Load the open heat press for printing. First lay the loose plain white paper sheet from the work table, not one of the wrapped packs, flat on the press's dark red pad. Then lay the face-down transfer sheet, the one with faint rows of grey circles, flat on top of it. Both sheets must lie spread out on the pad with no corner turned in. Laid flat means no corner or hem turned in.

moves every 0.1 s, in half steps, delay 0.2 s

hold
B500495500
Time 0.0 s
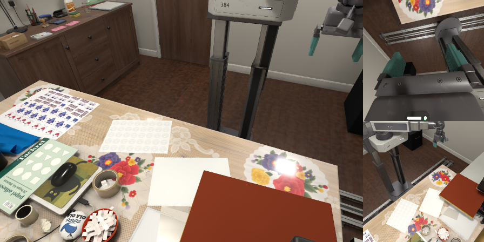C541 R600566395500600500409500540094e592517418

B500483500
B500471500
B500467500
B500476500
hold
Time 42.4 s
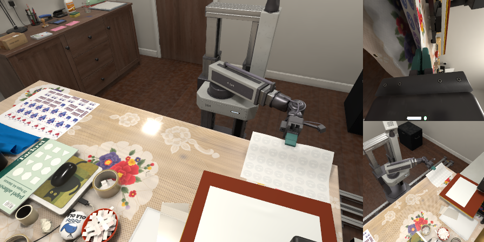C541 R598656393461516409494401486001e601649455

R476426442459498517500
R481438456465498514500
R486452469473500510500
R493472483483500507500
R499488494493500504500
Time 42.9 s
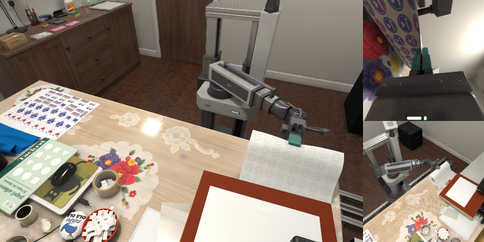C541 R593640380462483409507401516001e597649444

hold
R500500500
hold
hold
R500498500
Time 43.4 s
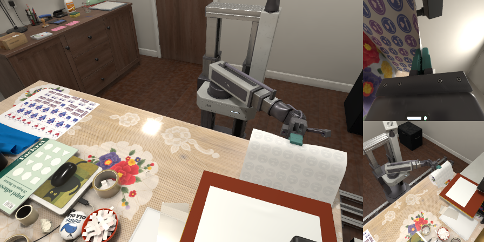C541 R592638379462478410509402520001e597649443

R500488500e500490500
R500476500e500476500
R500460500e500462500
R500450500e500454500
R500438500e499450498
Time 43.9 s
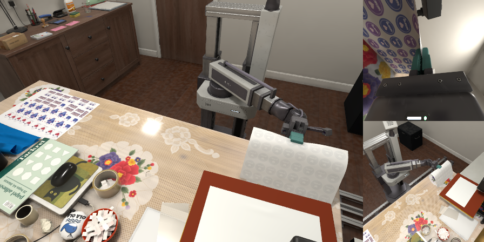C541 R592634378462478410509402520001e597645443

R500436500e499450498
R500438500e499450498
R500442500e500450500
R500442500e500450500
R500444500e500450500
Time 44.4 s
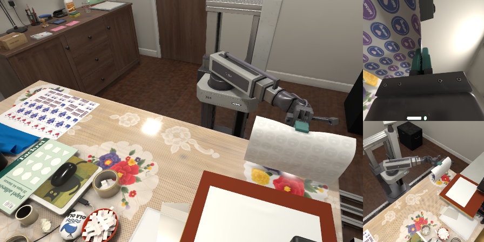C541 R592620378462476411510403522001e597632443

R500442500e500450500
R500442500e500450500
R500442500e500450500
R500444500e500450500
R500444500e500450500
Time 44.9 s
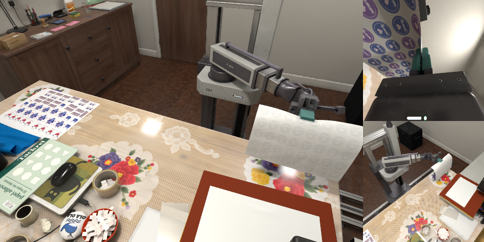C541 R592608378462476411510403522001e597620443

R500446500e500450500
R500450500e500450500
R500462500e501456502
R500476500e501472502
hold
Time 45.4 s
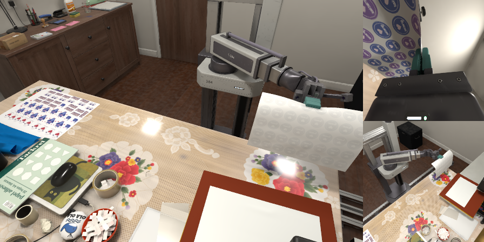C541 R592596378462477410509403521001e597607443

hold
hold
hold
hold
R491500487
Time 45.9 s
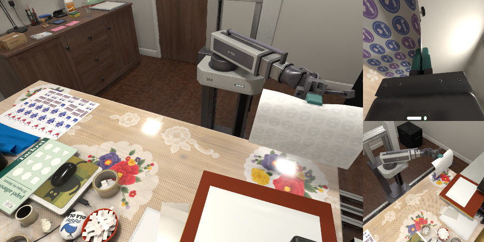C541 R592595378462478410509402520001e597606443

R480500470
R462500441500498500500
R450500418
R439500403500496500500
R436500396
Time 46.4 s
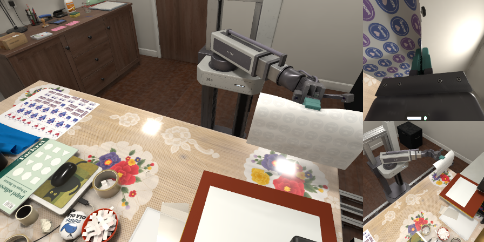C541 R586595369463478410509402520001e592606435

R433500395500496500500
R433500395
R434500397500496500500
R436500396
R436500396500496500500
